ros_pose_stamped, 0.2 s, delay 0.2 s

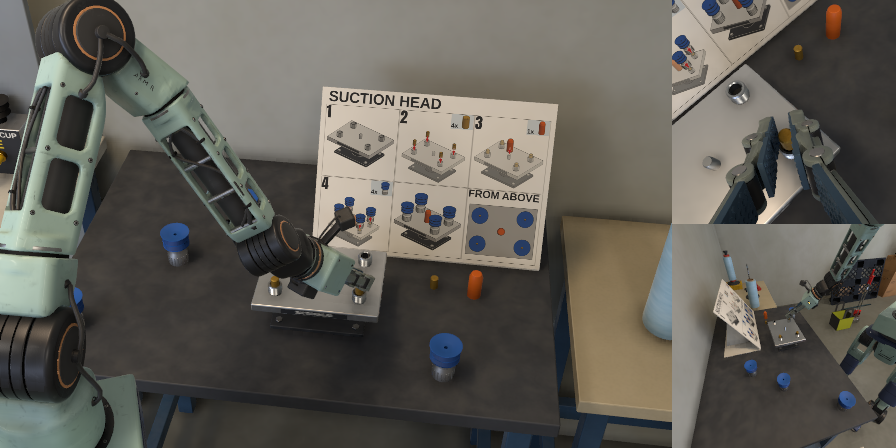R 290 -465 946, 40 -57 -72, -81 -58 1, 13. Base. Camera -705 -160 1930, 74 -20 -64, -26 -97 0
pose: {position: {x: 0.2897, y: -0.4655, z: 0.9457}, orientation: {x: 0.824, y: -0.423, z: 0.333, w: 0.176}}
gripper: {position: 0.0126}
base: {forward: 0.0000, left: 0.0000, turn_left: 0.000}

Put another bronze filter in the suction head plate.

pose: {position: {x: 0.2894, y: -0.4654, z: 0.9380}, orientation: {x: 0.824, y: -0.423, z: 0.334, w: 0.176}}
gripper: {position: 0.0000}
